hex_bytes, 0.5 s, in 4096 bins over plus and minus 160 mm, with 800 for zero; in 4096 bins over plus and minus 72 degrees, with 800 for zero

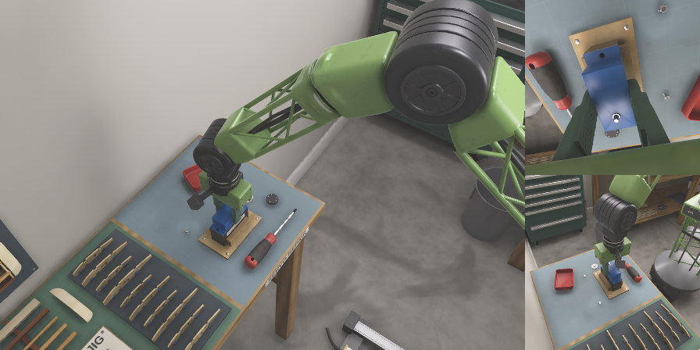R -87 960 630, 0 100 0, -82 0 57, 37. Base. Camera 1886, -1 79 62, 100 1 0

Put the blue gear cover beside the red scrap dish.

8118515BF800800800FFF800800800
